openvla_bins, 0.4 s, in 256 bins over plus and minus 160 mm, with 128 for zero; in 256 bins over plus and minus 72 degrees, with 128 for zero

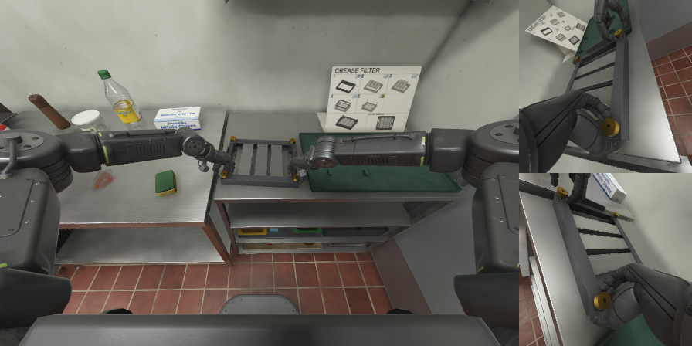R 139 17 655, 7 71 70, -49 -58 65, 36, tips 12 14 105, 20 63 105, 5 64 106, -8 33 51, -18 34 46. L -137 1 668, -11 68 73, -82 35 -45, 36, tips 13 -15 105, 20 -63 106, 5 -63 105, -8 -34 51, -18 -33 46. Base. Head 0 50. Camera 574, 0 -64 -77

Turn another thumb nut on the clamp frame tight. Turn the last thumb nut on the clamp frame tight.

128 128 129 128 81 71 73 129 136 128 128 123 128 129 122 128 128 128 130 128 128 130 127 128 129 128 81 71 70 128 121 128 128 135 128 128 133 128 128 128 130 128 129 131 128 128 128 128 128
